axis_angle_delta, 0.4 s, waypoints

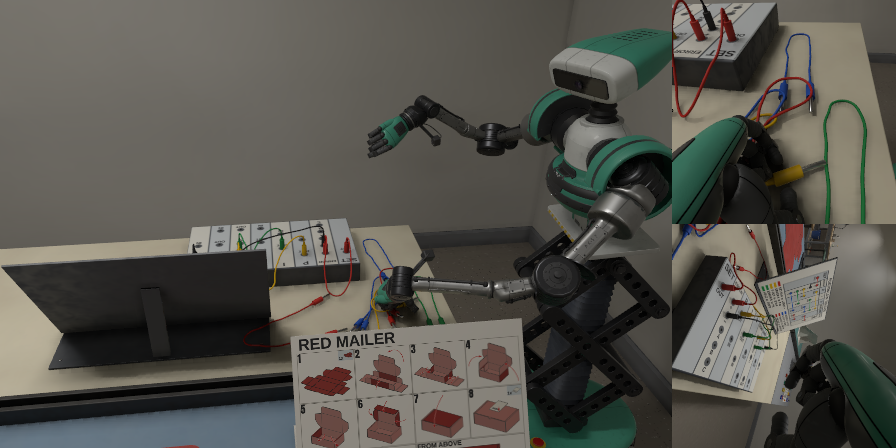R 592 -260 272, 76 -26 -59, 34 94 2, 15, tips 17 26 107, 17 68 108, 6 43 74, -10 40 66, -21 39 59. L 525 139 1, -45 -23 -86, -56 82 7, 15, tips 17 -26 107, 17 -68 108, 6 -44 74, -10 -40 66, -22 -39 59. Base. Camera 766 1375 924, -4 -88 -48, -100 4 0

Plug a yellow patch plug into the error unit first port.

right position: 0.0 0.0 0.0; thumb: 0.0 0.0 0.0; index: 0.0 0.0 0.0; middle: 0.0 0.0 0.0; ring: 0.0 0.0 0.0; little: 0.0 0.0 0.0
left position: 0.0 0.0 -0.6; rotation: -0.73 -0.49 0.47 0.1; thumb: 0.0 0.0 0.0; index: 0.0 0.0 0.0; middle: 0.0 0.0 0.0; ring: 0.0 0.0 0.0; little: 0.1 0.0 0.1
base: 0.0 0.0 0.0
